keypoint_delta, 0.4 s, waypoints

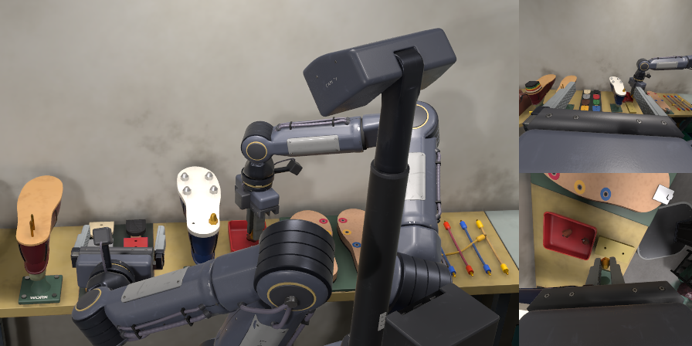R 31 1100 1528, 0 100 0, 50 0 -87, 15. L -190 834 1140, -1 7 100, 100 -2 1, 110. Base. Camera 1207, 2 53 85, 100 -4 0

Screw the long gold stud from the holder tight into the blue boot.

R488410495500501478502501522
